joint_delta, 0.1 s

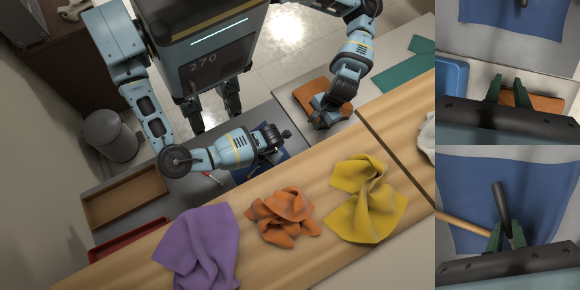R joints 75 7 -96 88 62 -81 -24, 373 32 52, 0 0 -100, 95 32 0, 18. L joints 50 61 -60 118 68 -76 -40, 354 262 100, 0 -20 -98, -100 1 0, 25. Torso joints 498. Base. Camera 610 -234 1045, -35 13 -93, 47 88 -6

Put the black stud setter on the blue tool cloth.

R493496517461498502542497 B500500500
